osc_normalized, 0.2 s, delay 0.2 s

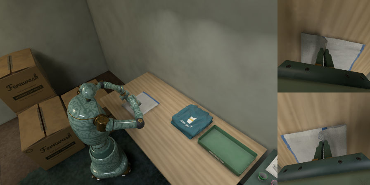R 509 -101 75, 24 1 -97, -97 -4 -24, 5. L 500 116 75, 24 2 -97, 97 4 24, 5. Base. Camera -33 -1202 1428, 35 66 -67, 81 -57 -14

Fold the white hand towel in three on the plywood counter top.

[0.074, -0.001, -0.039, -0.016, 0.165, 0.000, 0.91, 0.079, 0.002, -0.039, 0.000, 0.174, 0.000, 0.91, 0.000, 0.000, 0.000]
